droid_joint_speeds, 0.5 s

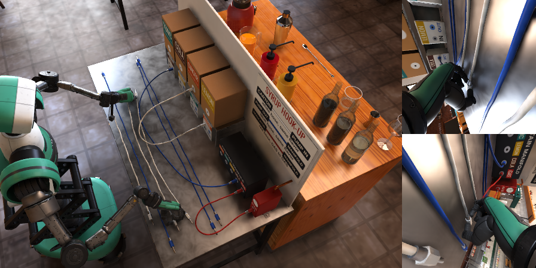R joints 17 55 -17 111 5 -79 8, 501 -457 803, -5 -74 -67, 99 5 -13, 8, tips 18 30 107, 18 63 107, 7 44 74, -10 40 66, -21 39 60. L joints 39 54 -48 117 5 -87 18, 511 325 803, 6 73 -68, -97 20 12, 7, tips 17 -31 106, 18 -62 106, 6 -43 74, -10 -40 66, -21 -39 60. Torso joints 203. Base. Camera 419 -924 2192, 22 51 -83, 91 -40 0

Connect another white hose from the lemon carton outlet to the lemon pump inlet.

[-0.01, 0.00, 0.00, 0.01, 0.00, 0.00, 0.00, 1.00, 0.002, 0.012, -0.008, 0.003, -0.014, -0.010, 0.000, 0.000, 0.000, 0.000, 0.000, 0.000, 0.000, 0.000, 0.000, 0.00, 0.00, 0.00, 0.00, 0.00, 0.00, 0.00, 1.00, 0.004, -0.028, -0.016, 0.007, 0.028, -0.017, 0.000, 0.000, -0.004, 0.000, 0.000, -0.006, 0.000, 0.000, -0.004, 0.000, 0.000, 0.000, 0.000]
